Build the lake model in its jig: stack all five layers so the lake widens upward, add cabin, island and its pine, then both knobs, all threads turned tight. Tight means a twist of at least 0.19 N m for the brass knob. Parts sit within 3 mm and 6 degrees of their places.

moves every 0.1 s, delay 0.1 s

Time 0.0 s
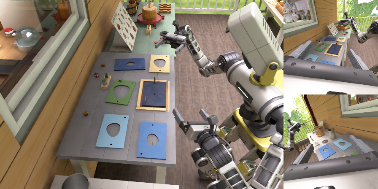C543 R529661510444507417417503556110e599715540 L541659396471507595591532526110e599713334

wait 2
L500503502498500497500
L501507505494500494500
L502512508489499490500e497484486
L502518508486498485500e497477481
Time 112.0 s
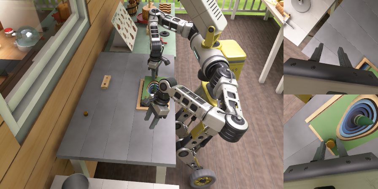C543 R517722530500600500468500405032e518655601 L505700414465593486461500592045e578660376

R500500500500441500500
R500499500500441500500
R500500500500441500500
R500500500501440500500e499499498
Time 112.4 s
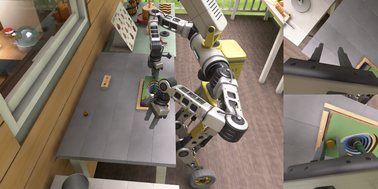C543 R517722530500600499551499414032e518655601 L505700414465593486461500592045e578660376

R500500500501444500500
R500500500500465500500
R500500500500487500500
R500500500
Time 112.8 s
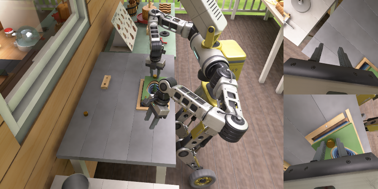C543 R517722530500600500592500462032e517656601 L505700414465593486461500592045e578661376

hold
R500500500500500500486
hold
hold
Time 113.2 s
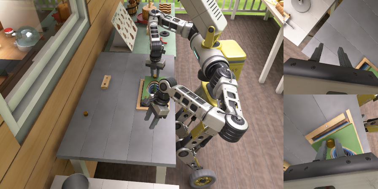C543 R517722530500600500593500463024e517656601 L505700414465593486461500592045e578661376

hold
R500500500500504500493
R500501500500524500500
R500501500500546500504e500499500
R500502500500557500500
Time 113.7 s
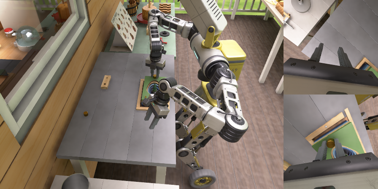C543 R517722530500600500590500457024e517656601 L505700414465593486461500592045e578661376

R500502500500559500500
R500502500500558500500e500498500
R500502500500558500500
R500502500500559500500
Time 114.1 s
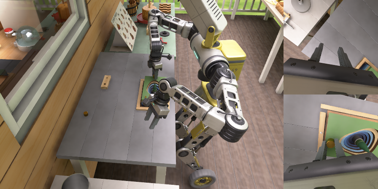C543 R517722530500600500520500402024e517655601 L505700414465593486461500592045e578661376

R500502500500559500500
R500501500500559500500e500498500
R500501500500559500500
R500501500500558500500
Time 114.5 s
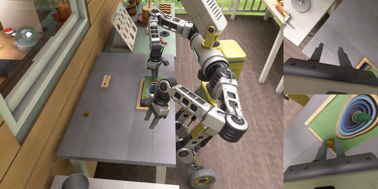C543 R517722530500600500439500421024e517655601 L505700414465593486461500592045e578661376

R500501500500558500500e500499499
R500501500500559500500
R500501500500559500500
R500501500500559500500e500498500
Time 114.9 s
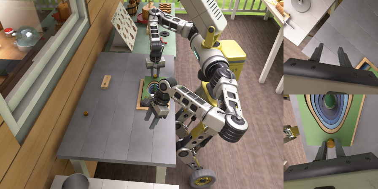C543 R517723530500600500400500494024e518654601 L505700414465593486461500592045e578661376

R500501500500559500500
R500501500500558500500
R500501500500558500500
R500501500501559500500e499497498
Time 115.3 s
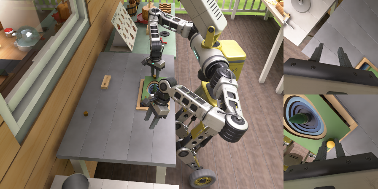C543 R517723530500600500431500572024e518654601 L505700414465593486461500592045e578660376

R500501500500559500500
R500501500500559500500
R500501500500559500500e500498500
R500501500500558500500
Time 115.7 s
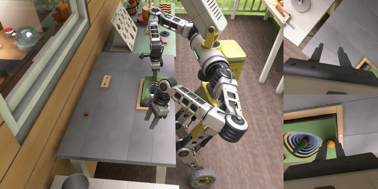C543 R517723530500600500509500600024e518653601 L505700414465593486461500592045e578661376

R500501500500558500500
R500501500500559500500
R500501500500555500500e500496500
R500501500500535500500
